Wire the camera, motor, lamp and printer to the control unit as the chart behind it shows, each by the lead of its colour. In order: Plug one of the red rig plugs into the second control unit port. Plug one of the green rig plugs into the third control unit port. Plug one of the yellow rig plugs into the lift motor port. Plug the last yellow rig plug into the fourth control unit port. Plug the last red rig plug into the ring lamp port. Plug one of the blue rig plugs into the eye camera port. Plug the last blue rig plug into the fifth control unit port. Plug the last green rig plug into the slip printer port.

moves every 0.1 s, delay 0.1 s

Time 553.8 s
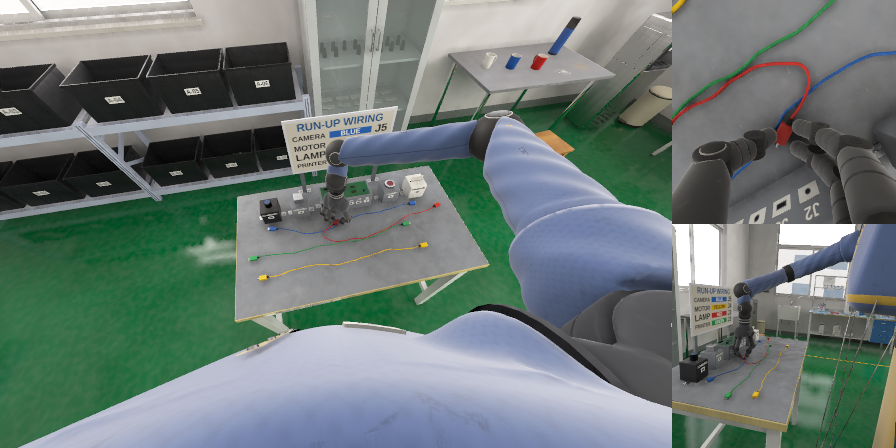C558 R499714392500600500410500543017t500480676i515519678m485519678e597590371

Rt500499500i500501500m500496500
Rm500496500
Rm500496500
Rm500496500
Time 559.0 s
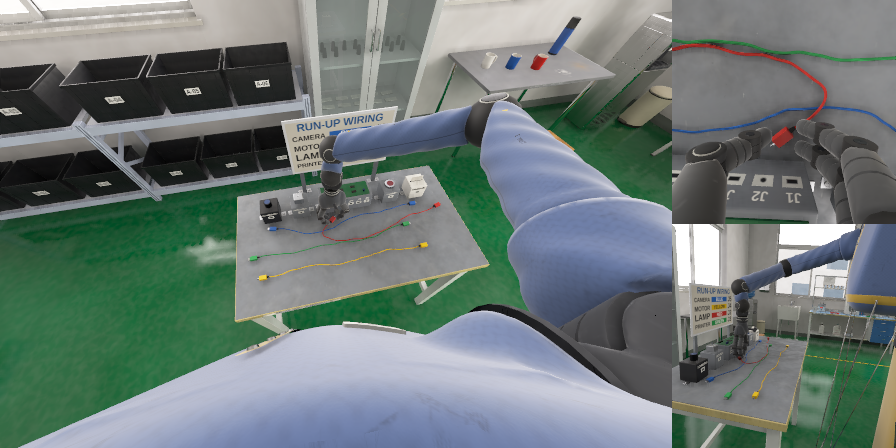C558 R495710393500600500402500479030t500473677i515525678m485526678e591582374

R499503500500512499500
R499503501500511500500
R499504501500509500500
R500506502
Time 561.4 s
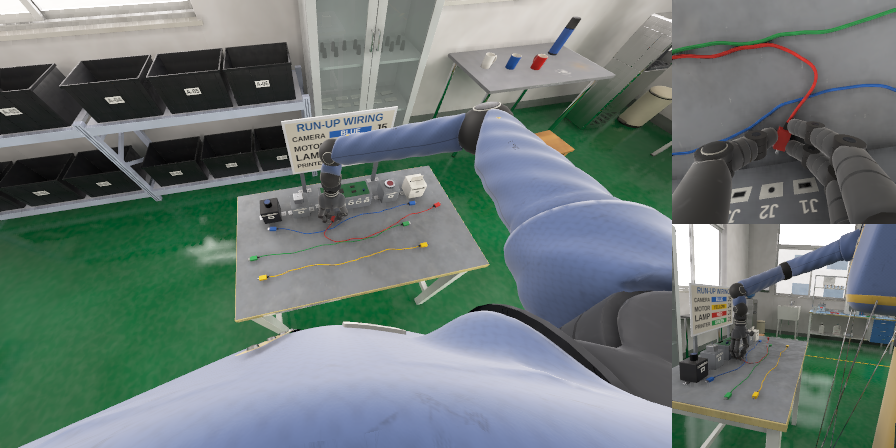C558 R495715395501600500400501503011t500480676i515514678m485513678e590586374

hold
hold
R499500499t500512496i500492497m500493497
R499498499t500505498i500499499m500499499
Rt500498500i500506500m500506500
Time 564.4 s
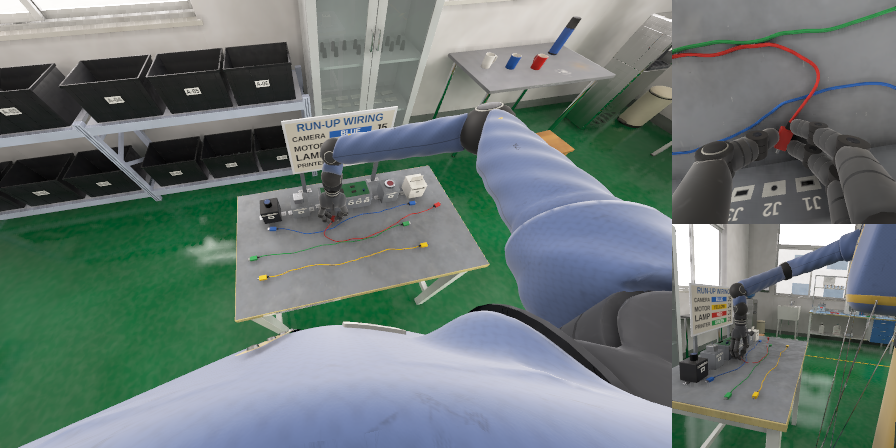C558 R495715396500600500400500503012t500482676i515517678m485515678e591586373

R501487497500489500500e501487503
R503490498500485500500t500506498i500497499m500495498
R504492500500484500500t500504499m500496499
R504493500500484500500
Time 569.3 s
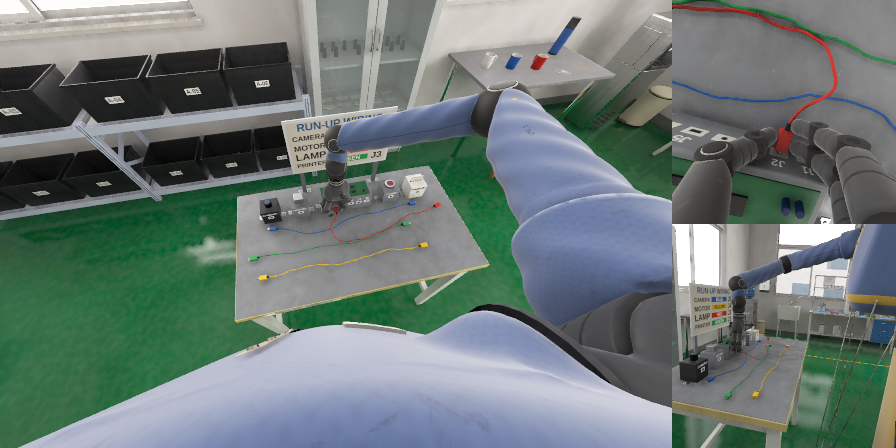C558 R499706401500600500409500458017t500479677i515518678m485519678e593575376

Rt500506500i500495500m500495500
Rt500504499i500497499m500498499
Rt500509496i500493497m500493497
Rt500514494i500489496m500489496
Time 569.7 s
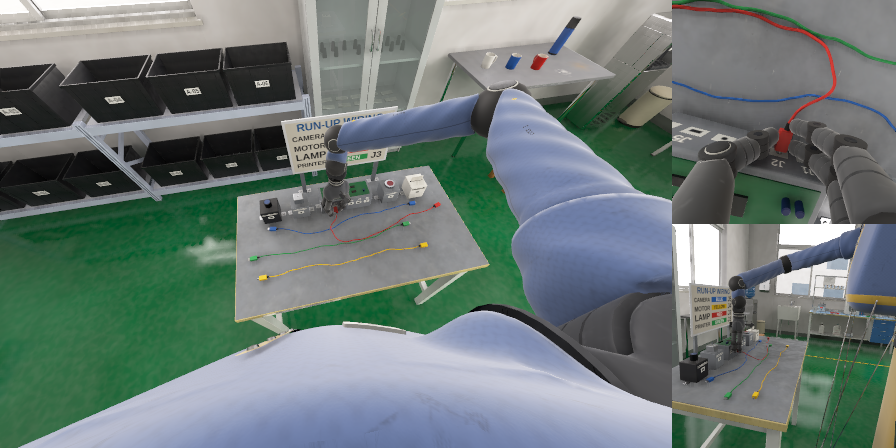C558 R499706401500600500409500458012t500482678i515517679m485517679e593575376

Rt500514494i500489496
Ri500489496
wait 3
R499498501
R499498503
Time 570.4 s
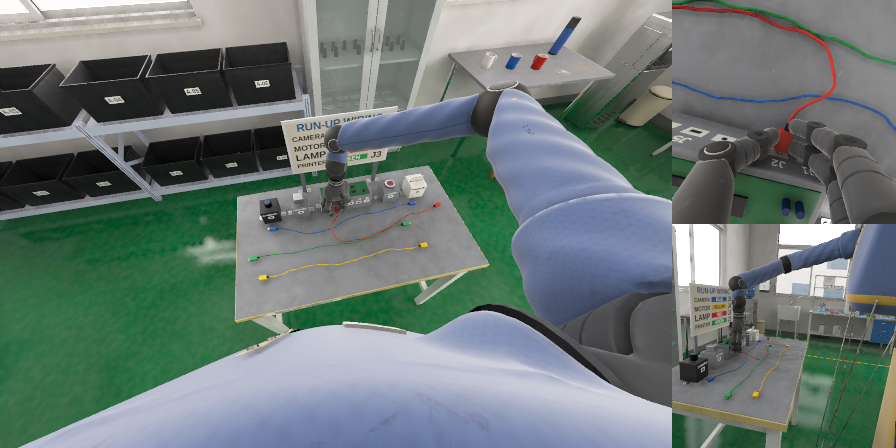C558 R499706401500600499409500458010t500483677i515515678m485516678e593575375

R499499504
R498499506501500500500
R498498507
R498498509
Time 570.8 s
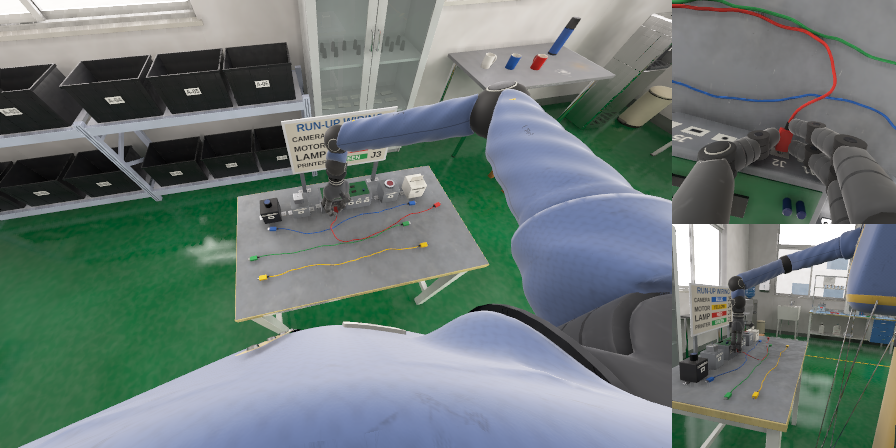C558 R499707402500600499409500458010t500483677i515516678m485516678e592576376

R497498510
R497498509
R499499499
hold
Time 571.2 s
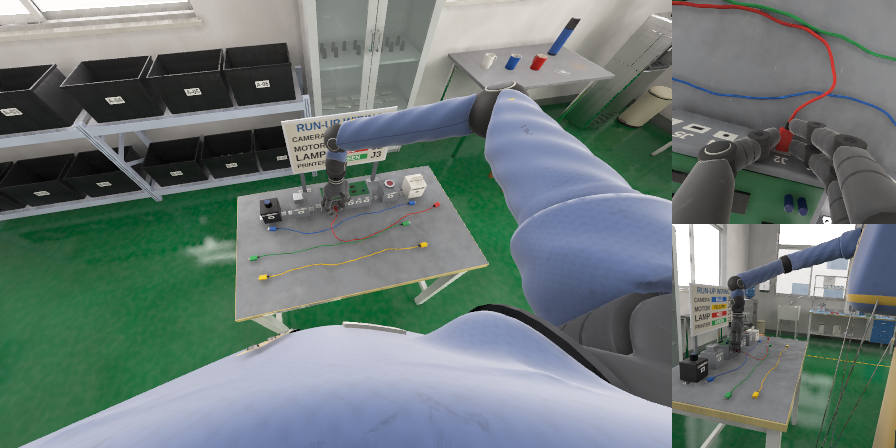C558 R499707404500600499409500458010t500484676i515516678m485517679e592576377

hold
hold
hold
hold
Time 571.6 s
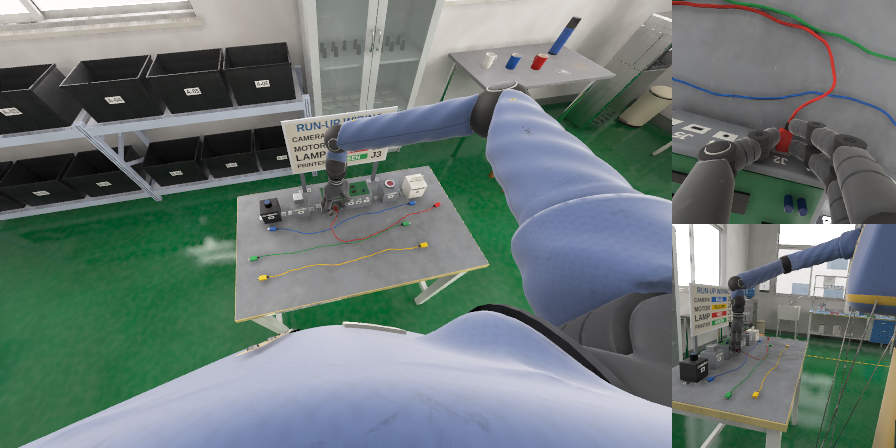C558 R499707403500600500409500458010t500484677i515515678m485517679e593576376

Rt500512495i500491496m500490496
R498498499t500506498i500496498m500495498
Rt500498499i500502499m500501499
R499499498t500495500i500505500m500503500
R499499498t500495500m500504500
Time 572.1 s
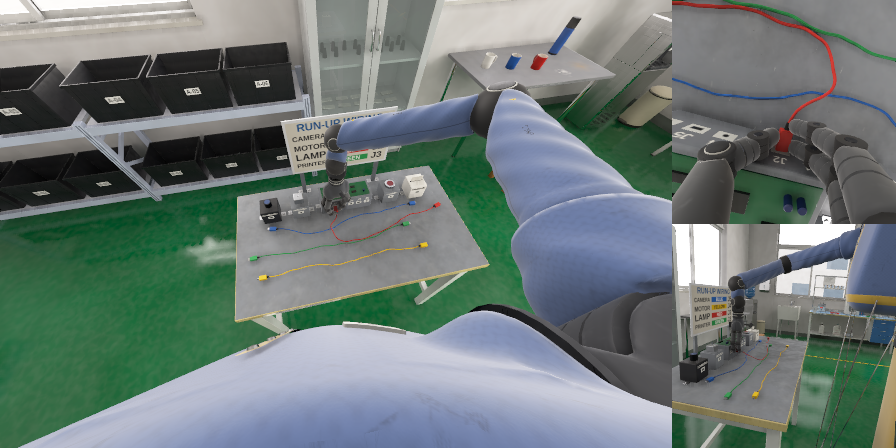C558 R499706403500600500409500458012t500482677i515516678m485517678e593576376

R499498498i500504501m500503500
R500493497t500498500i500501500m500501500
R501487494t500495500i500504500m500503500
R502480485501499500500t500497500m500503500
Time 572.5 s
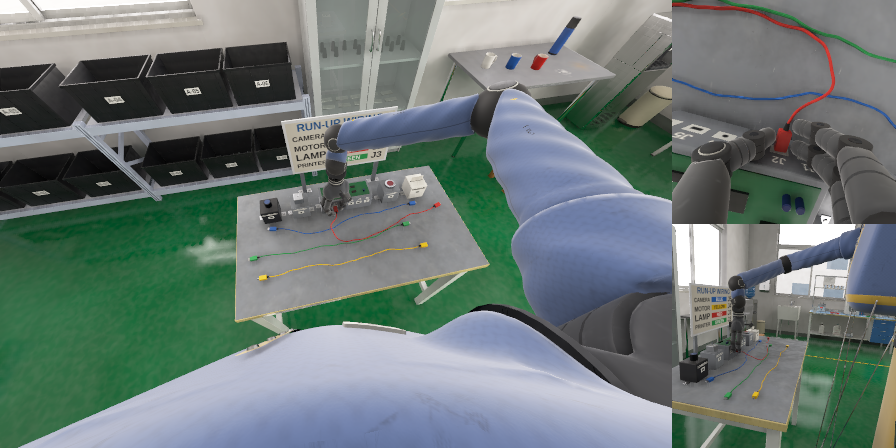C558 R499705402500600500409500458020t500478677i515520678m485520678e593575375

R502476475503496501500
R492478464507489502500i500501500
R480485458512482503500e504493500
R467493464515478504500
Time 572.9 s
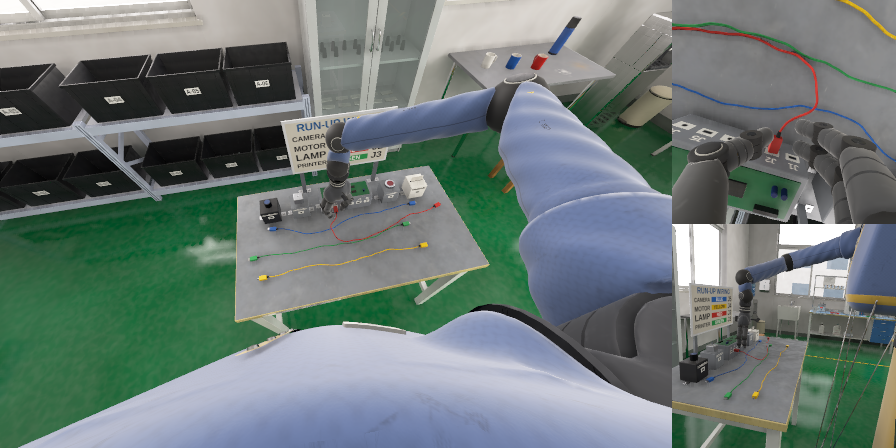C558 R498697392498600506413501451026t500475677i515524678m485523678e599571374

R459499473516476504500
R456502477515476504500
R455503477514475503500e479511504
R452503476512473501500e470507506
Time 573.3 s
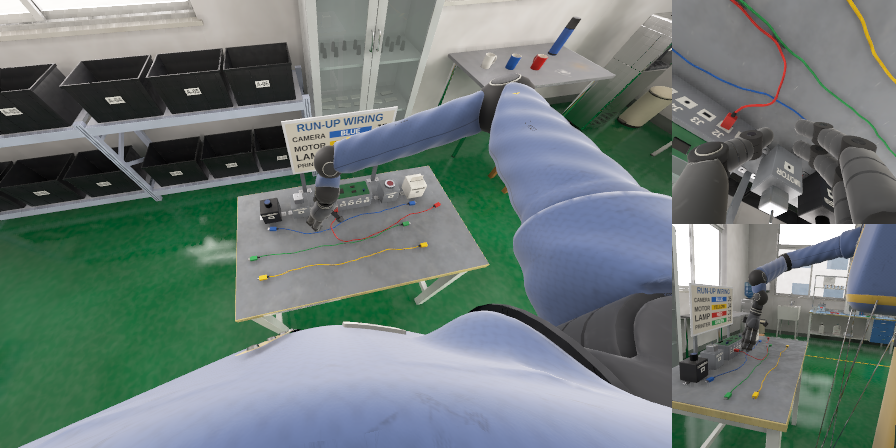C558 R482695380486595526435512425026t500475677i515524678m485523678e592573377

R449502475508472498500
R447501475505472495500
R447502475502472493500
R450502477498473490500e441492506
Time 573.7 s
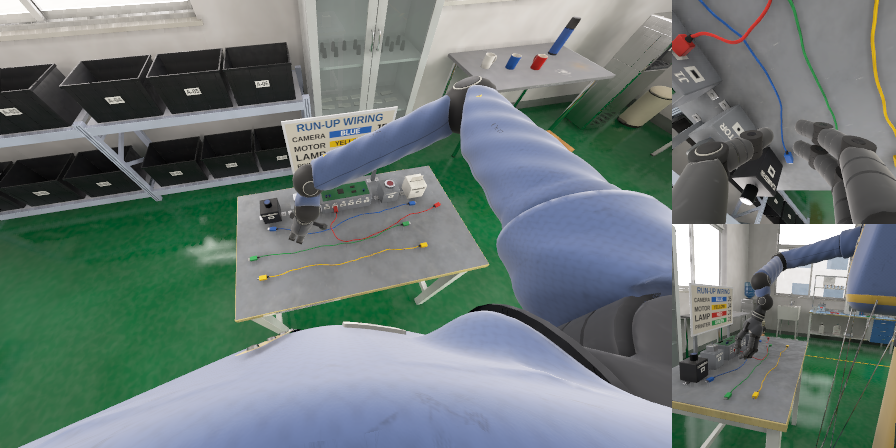C558 R459697369477592531472524407026t500475677i515524678m485523678e573575380

R453501479494475488500e437487504
R454500481492476486500e434488500
R455500482491477486500e432492495
R458503482491479487500e434495491
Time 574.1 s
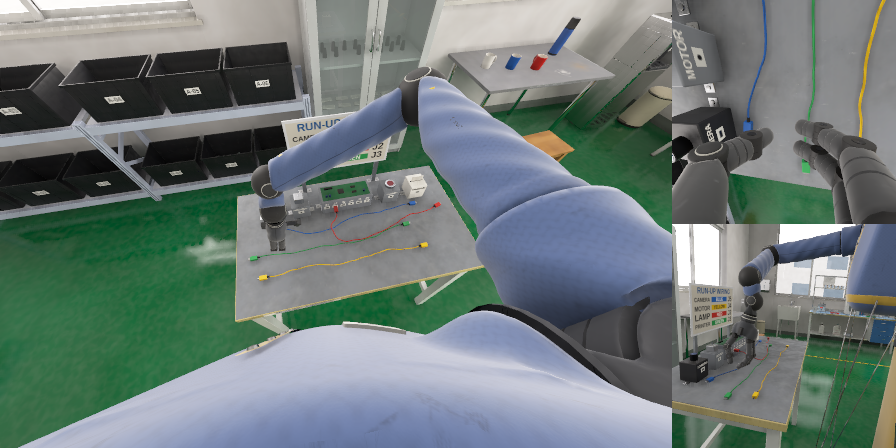C558 R438698360484597516515518403026t500475677i515524678m485523678e544571381

R462506482492482489500e439500488
R468512485494487492500e451506487
R476517488497493496500
R484517492499497498500
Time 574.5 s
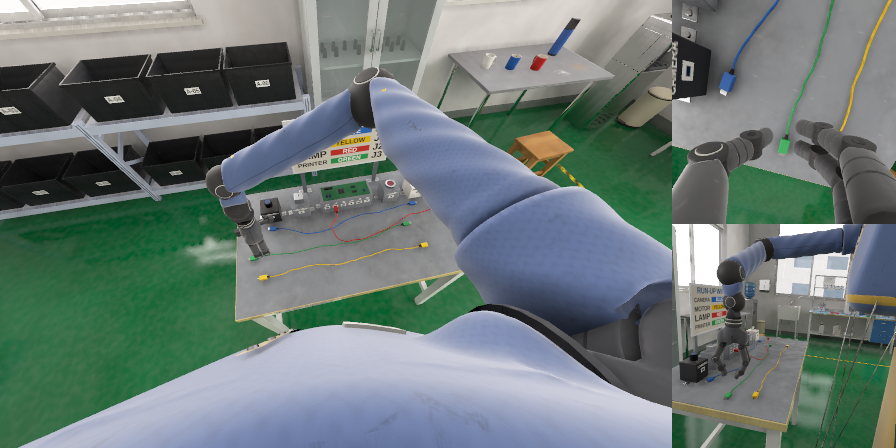C558 R423702352499600501543502410026t500475677i515524678m485523678e518570376

R490514495
R495510497
R498506498
hold
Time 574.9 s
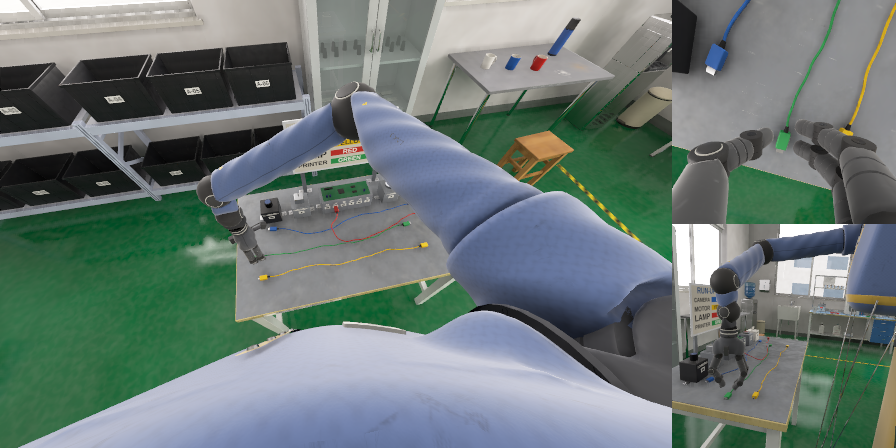C558 R417709350501600500546500411026t500475677i515524678m485523678e510575373

hold
hold
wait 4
R498502498
R496505496500502500500
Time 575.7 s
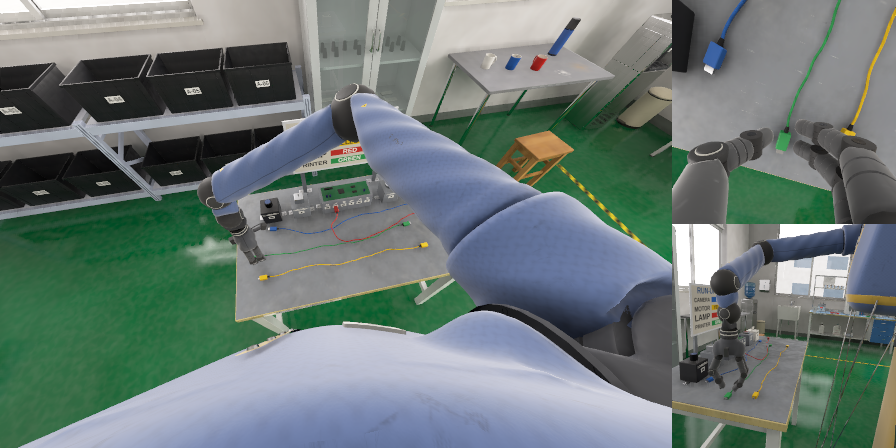C558 R417709350500600500546500411026t500475677i515524678m485523678e510576373

R495508495500503500500
R494510496500503500500
R494510497
R496507498
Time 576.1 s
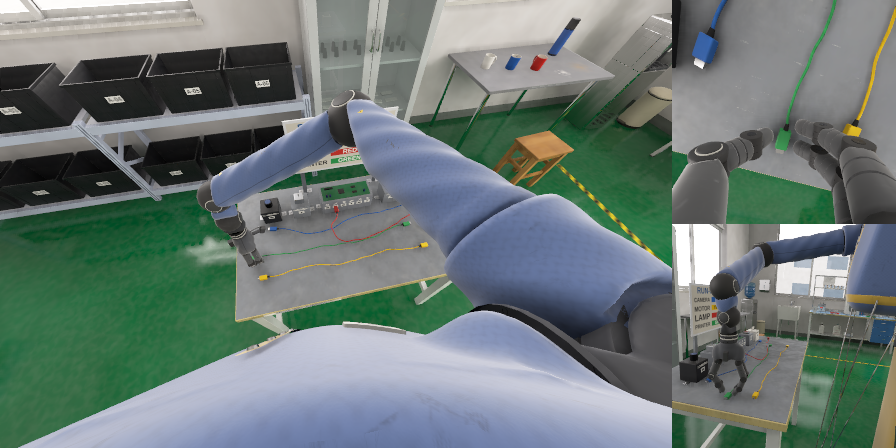C558 R415713349500600500542500409026t500475677i515524678m485523678e508579371

R498504499
R499502499
Rt500504500i500496500m500495500
Ri500495500
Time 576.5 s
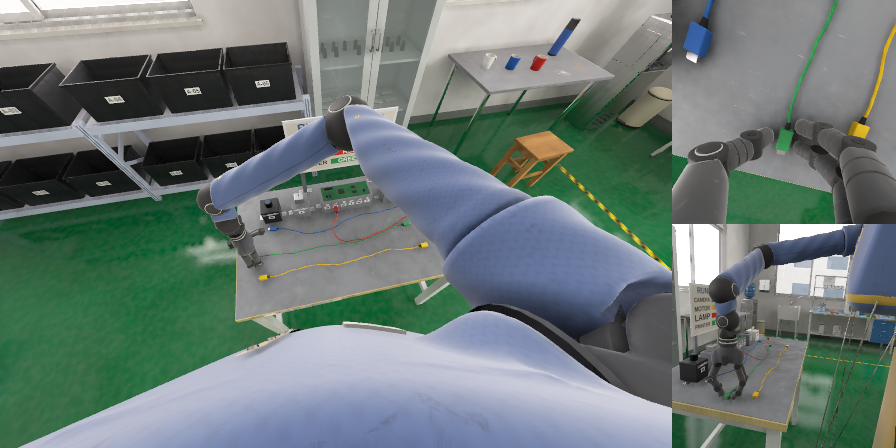C558 R414715348500600500542500409026t500475676i515524678m485523678e507581371

Rt500505500i500495500m500495500
Rt500505500i500495500m500494500
Rt500505500i500495500
R500502498t500505500i500495500m500494500
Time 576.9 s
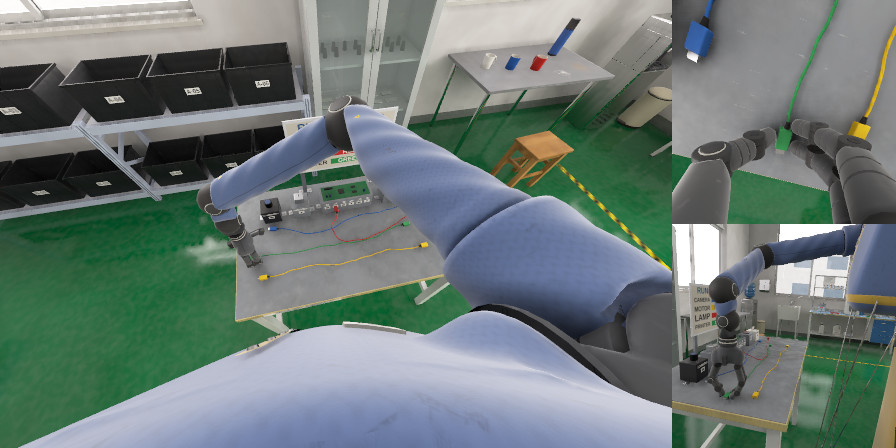C558 R414715348500600500542500409017t500479677i515518678m485518678e507581371

Rt500501500i500500499m500494500
Rt500503499i500498499m500498499
Rt500508497i500495498m500496498
Rt500512495i500492497m500493496
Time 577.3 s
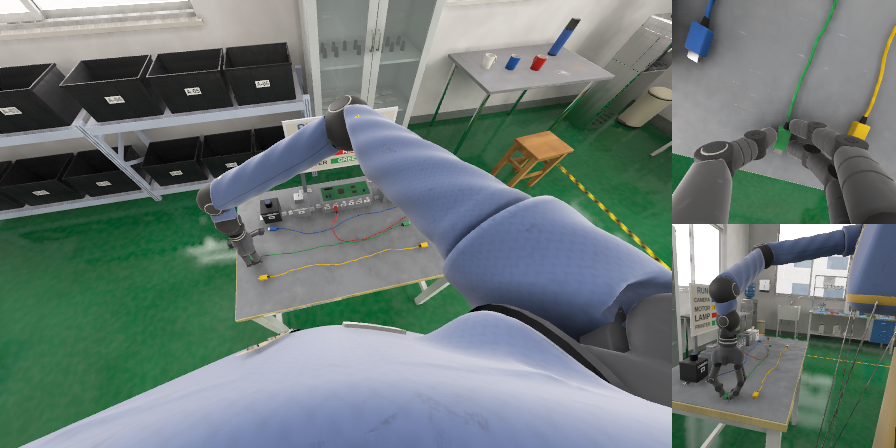C558 R414715348500600500542500409014t500479677i515516678m485514679e506581371

Rt500513495i500492497m500492496
Ri500492497m500492497
Rt500511496
hold
hold
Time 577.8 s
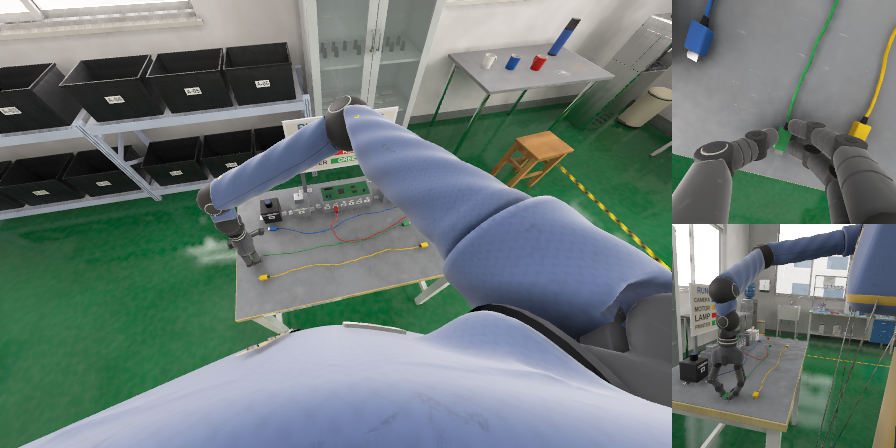C558 R414715348500600500542500409011t500481676i515514677m485514678e506581371

R500497498t500510497i500493498
R501492498t500509497i500494498m500494498
R501482499500501500500t500508497
R503473501501502501500t500507497i500495498
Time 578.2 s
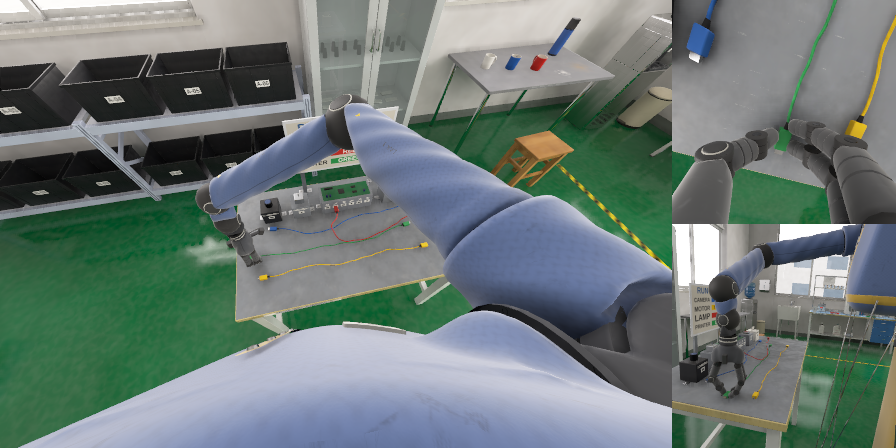C558 R414713348500600500542500409011t500482676i515515678m485515678e507580371

R514469504503505504500t500507498m500494498
R526470509504510507500e544479518
R539481513506516510500e557482519
R547493516507520513500e570495516
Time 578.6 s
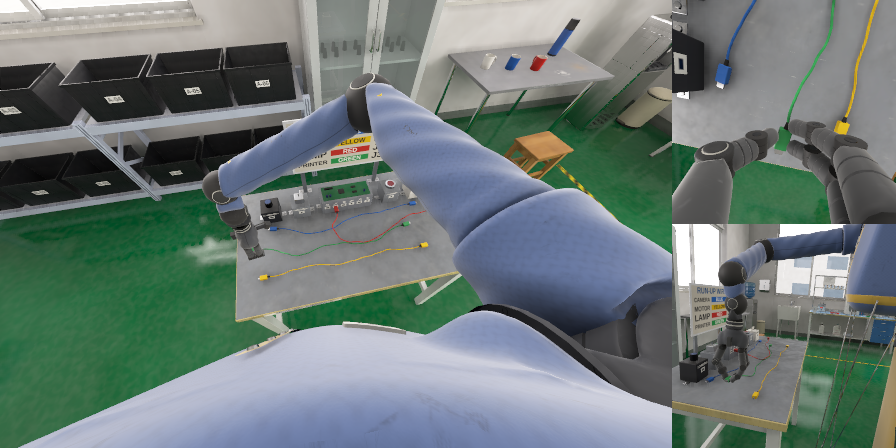C558 R422701352492600506530508405011t500481676i515515678m485515678e518572376

R550499517508522514500
R552499517508523514500
R553500518506524512500
R555500520504525510500e571510497
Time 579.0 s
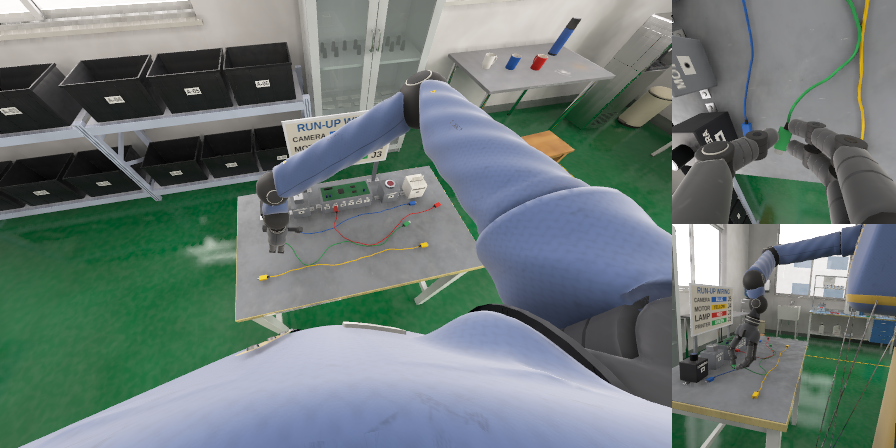C558 R441700359478595521498522402011t500482676i515515678m485515678e549573381

R555501521501525507500e566506495
R555500521498525505500e561504492
R555500522494525503500e557498491
R554499522491525501500
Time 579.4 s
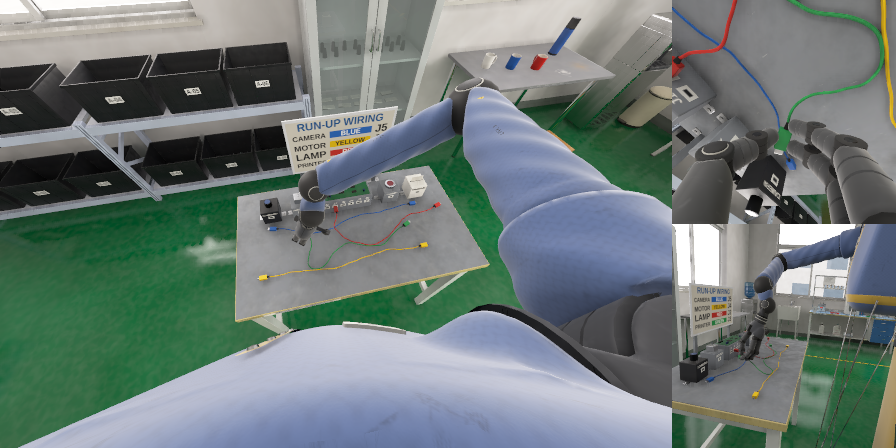C558 R469700370478592532454519413011t500482676i515515678m485515678e578576379

R552499522487524499500
R549499522484523498500e542490490
R547498522483522498500e538491489
R546498521483521498500e535494488
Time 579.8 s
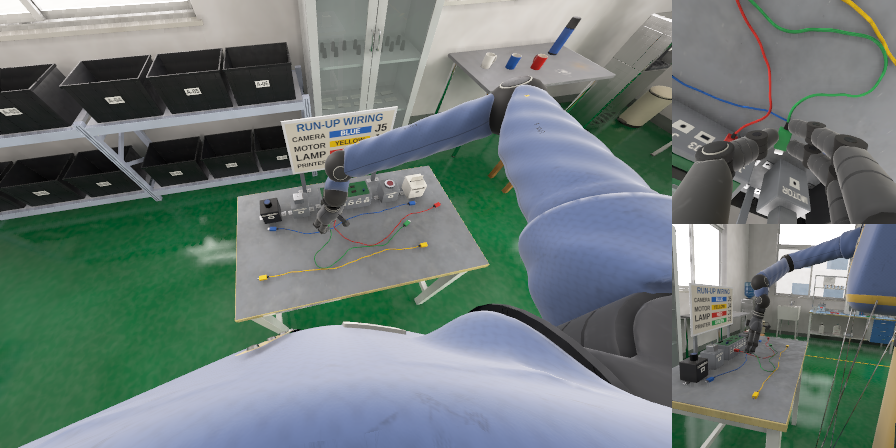C558 R492700380488598518425503434011t500482676i515515678m485515678e599573374

R542500520485518498500e531495489
R536503520488513499500e522497491
R522508521492508499500
R507513522496504499500
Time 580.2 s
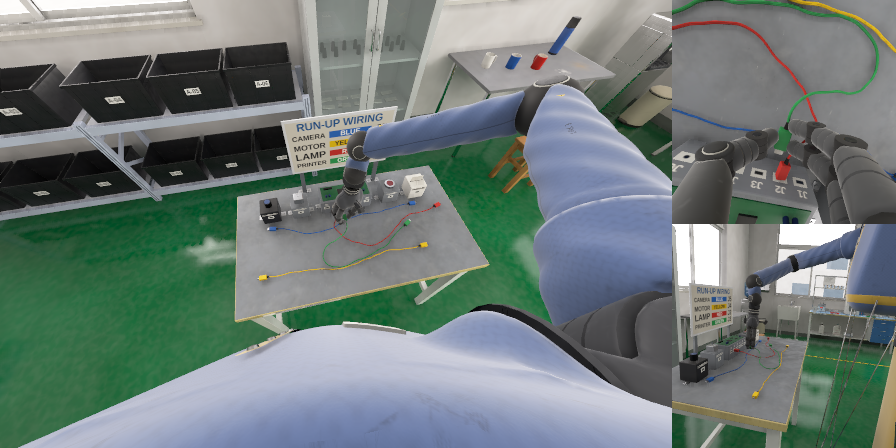C558 R510701389491600500411492454011t500481676i515515678m485515678e612570369

R498511519
R496506516
R496501511
R498499507
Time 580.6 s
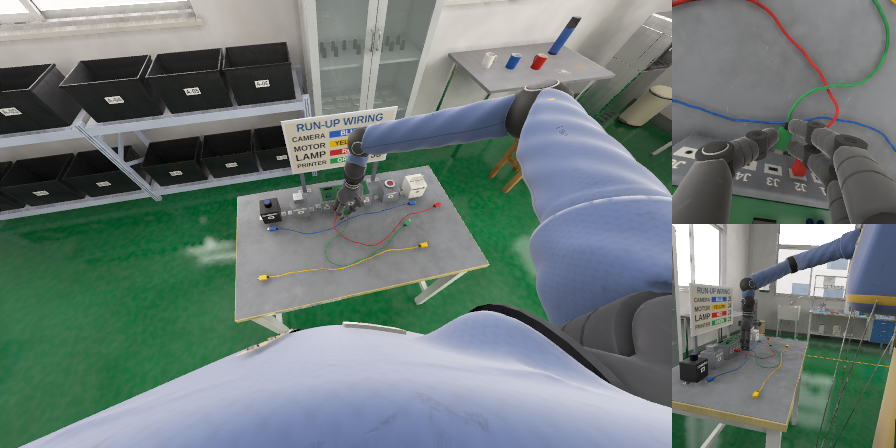C558 R510706397492600498410491456011t500482676i515515678m485515678e610573370

R499498504
R499499503
R498499502
hold
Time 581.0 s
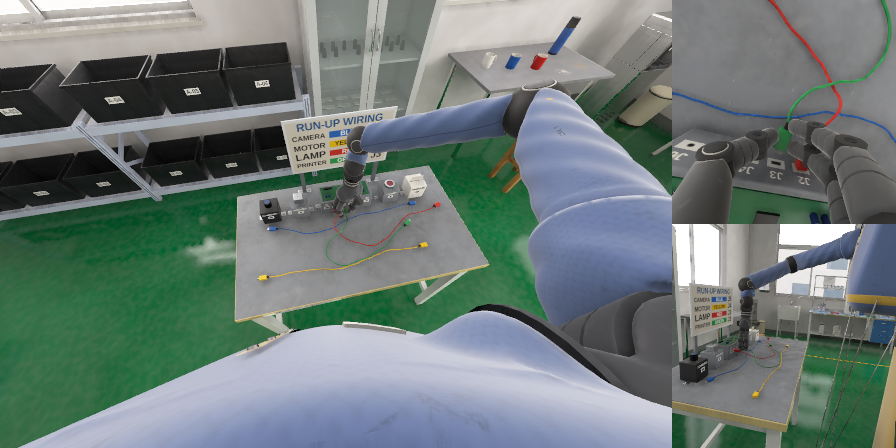C558 R510706399492600498411492456011t500482676i515515678m485515678e609573371

hold
hold
Rt500505498i500496499m500495498
Rt500504498i500497499m500496498
hold
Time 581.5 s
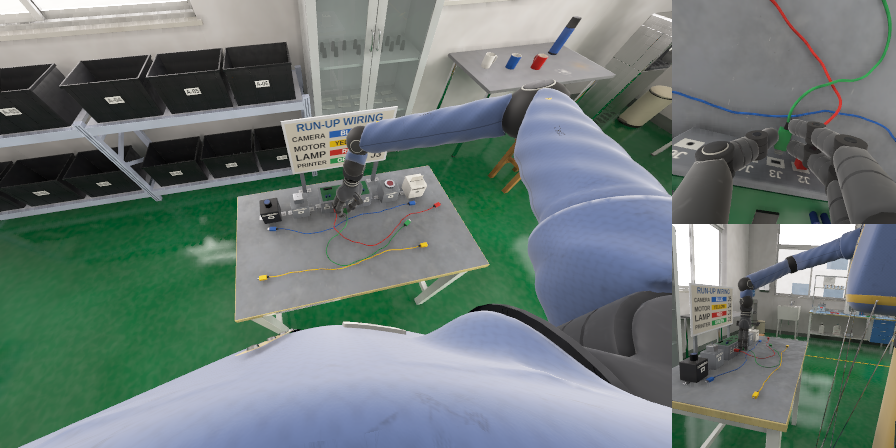C558 R510706399492600498411492456011t500481676i515515678m485515678e608573371

Rm500496499
hold
hold
hold
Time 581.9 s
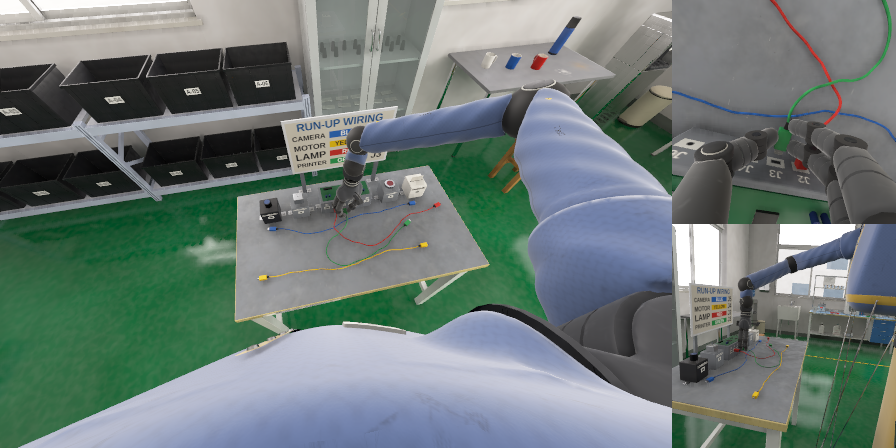C558 R510706399492600498411492456012t500481676i515515678m485515678e608573371

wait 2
R497498500500501499500
R496498502500502499500
R496499504501502499500
R496499504501501498500t500506499i500496499
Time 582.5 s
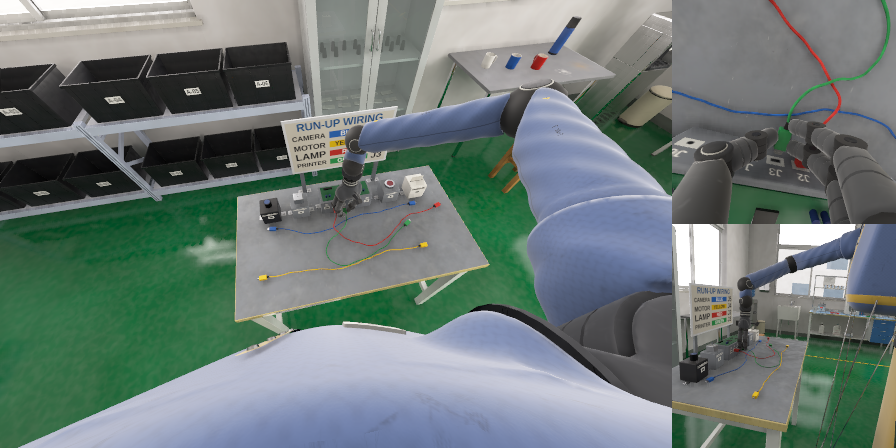C558 R509706400492600498410492458011t500481676i515515678m485515678e607573371

R497499503t500506498m500496498
R497499503t500507498i500496499
R498499503500501500500i500495498m500495498
R498499503
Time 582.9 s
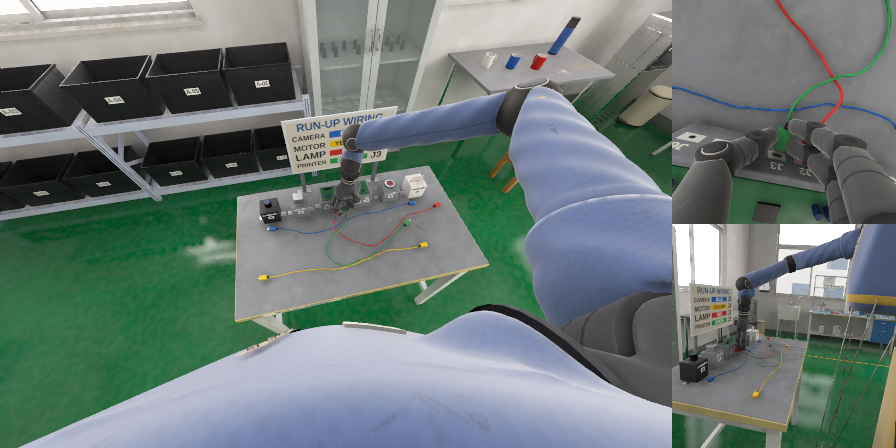C558 R508706402494600499409494458011t500481677i515514678m485514678e605573372

R498499502
R498499501
hold
hold
R498499502t500511496i500493498m500493498
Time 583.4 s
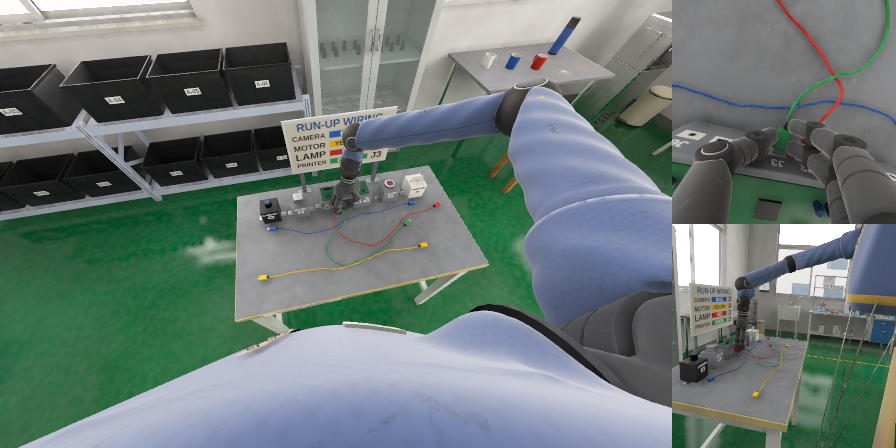C558 R508706403494600499409494459011t500481677i515514677m485514677e605573372

R498499504t500512495i500492497m500492497
R498499506
R498499507
R497499509
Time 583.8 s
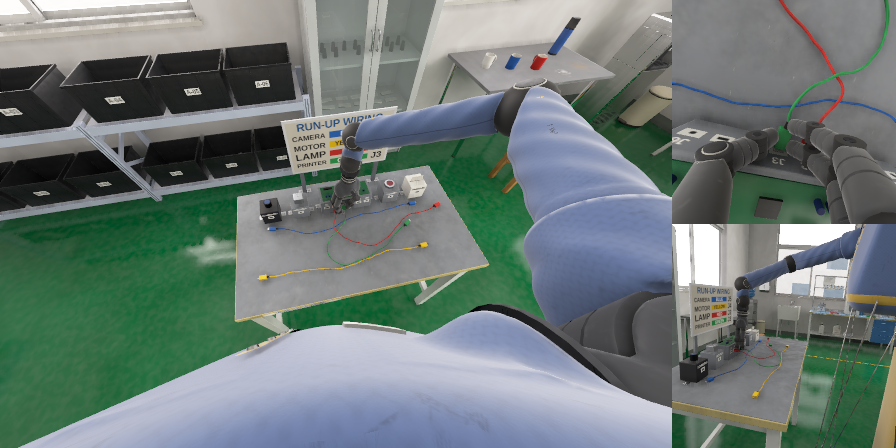C558 R508705404494600498409493459010t500482676i515514678m485514678e604573373

R497499510
R497500510
R496500511e493497503
R499499499500500500500e502501499
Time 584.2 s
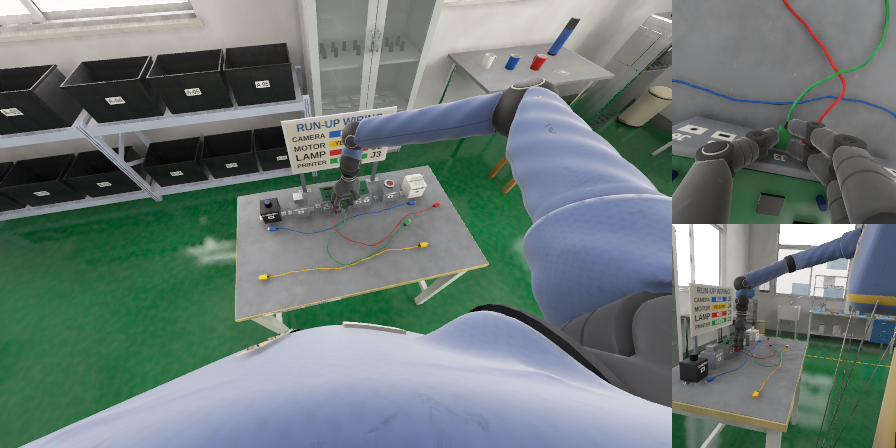C558 R508706406494600498409494459010t500482676i515514678m485514678e603573374

hold
hold
hold
hold
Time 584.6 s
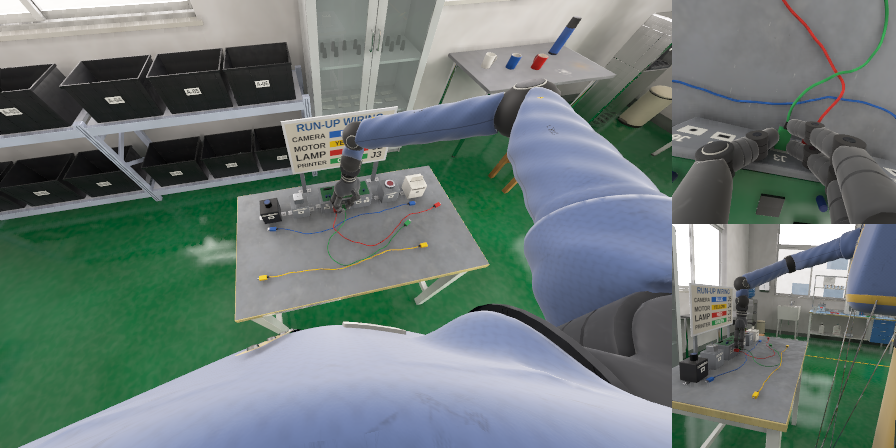C558 R508706405493600498409493459009t500482676i515513677m485514678e604573372

hold
R499498499
hold
hold
hold
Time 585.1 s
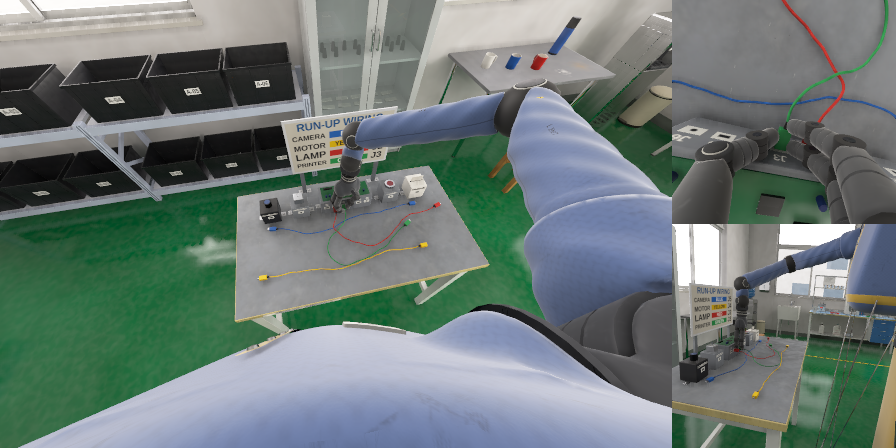C558 R508705405493600498409493459009t500482676i515513677m485514678e604573372

Rt500511496
R499499499t500508498i500496499m500494498
Rt500501499i500502500m500501499
Rt500497500i500507501m500505500
Rt500497500i500507501m500506500
Rt500497501i500507501m500506501
Ri500503500m500506501
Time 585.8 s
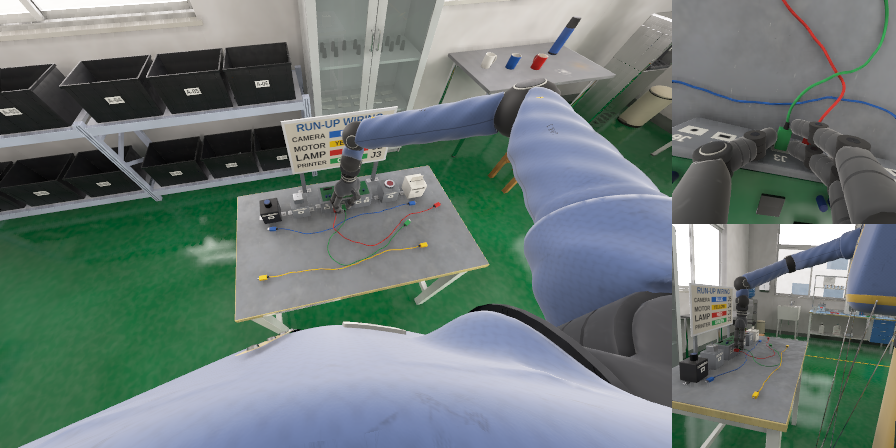C558 R508705405493600498409493459016t500479676i515519678m485516677e604573372

R498500498t500498500i500501500m500507502
Ri500499500m500508502
hold
R499499497m500509503
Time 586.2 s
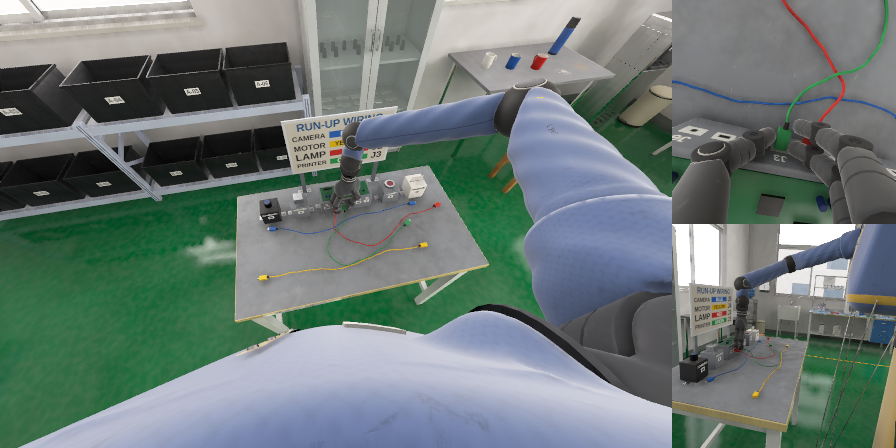C558 R508705405493600498409493459019t500478677i515521678m485516676e604573372

R499494496m500510503
R499488493501499499500t500497500i500503500m500514503
R501482484t500498500m500513502
R502478474502497500500i500503500m500506501
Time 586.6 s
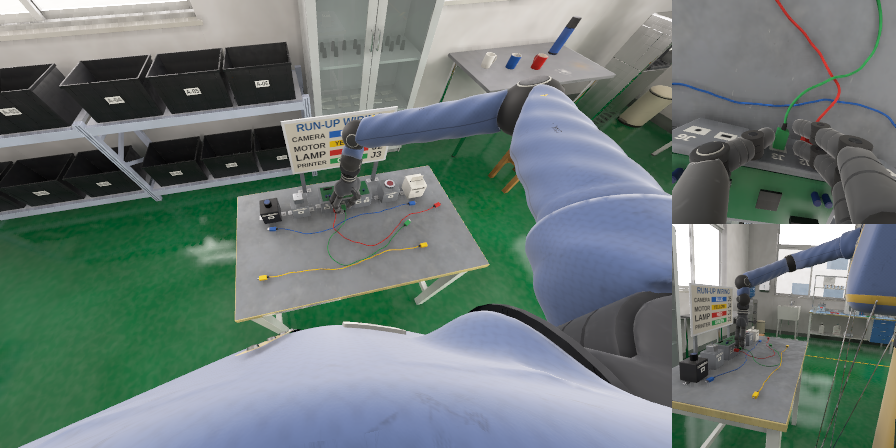C558 R508702402494600499409494459026t500476677i515521678m485526679e605572372

R494480461507491501500m500497499
R483486452513486501500m500494499e505494499
R470494453516481501500
R460499459517478501500m500497499
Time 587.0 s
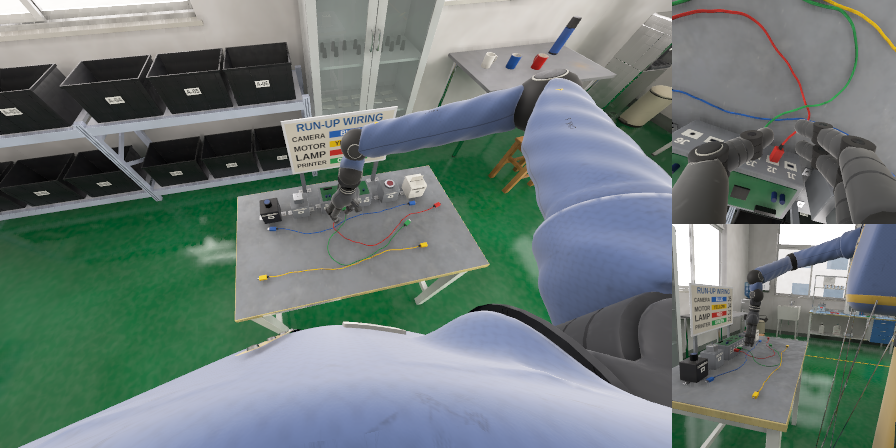C558 R503695385492599513417500444027t500475677i515523678m485526679e610568371

R455502462517477501500
R455503462515477501500e470515509
R454502460511476501500e465513508
R453502459507475498500e460512510
